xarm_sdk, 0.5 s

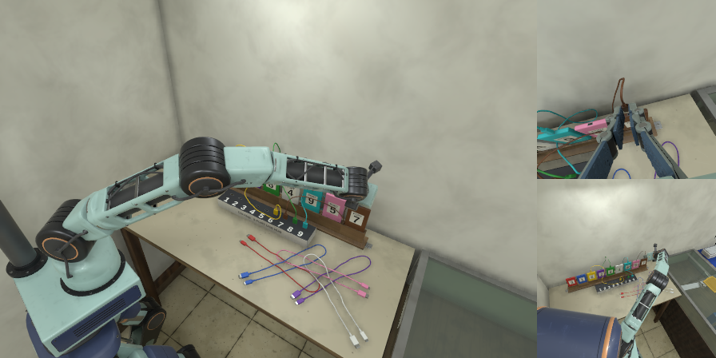R 730 -344 206, 68 16 -71, 22 -97 -1, 11. Base. Camera -19 -635 865, 57 53 -62, 70 -72 3
arm.set_servo_cartesian([730.3, -344.4, 205.8, -179.6, -44.6, 12.7])
arm.set_gripper_position(67)
base.move(0.0, 0.0, 0.0)

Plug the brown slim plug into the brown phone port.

arm.set_servo_cartesian([731.1, -345.3, 187.7, -179.7, -44.1, 12.3])
arm.set_gripper_position(0)
base.move(0.1, -0.1, 0.0)
